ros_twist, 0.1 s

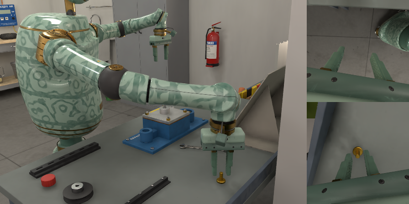R 574 -489 37, 0 -1 -100, -100 1 0, 27. L 418 362 212, 0 0 -100, -77 -63 0, 60. Base. Camera 415 -1245 491, -3 95 -31, 100 2 -4

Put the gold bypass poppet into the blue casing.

right_twist: {linear: {x: 0.003, y: 0.001, z: 0.000}, angular: {x: 0.03, y: -0.03, z: 0.04}}
right_gripper: {position: 0.007}
left_twist: {linear: {x: 0.000, y: 0.000, z: 0.000}, angular: {x: 0.00, y: 0.00, z: 0.00}}
left_gripper: {position: 0.060}
cmd_vel: {linear: {x: 0.000, y: 0.000}, angular: {z: 0.00}}
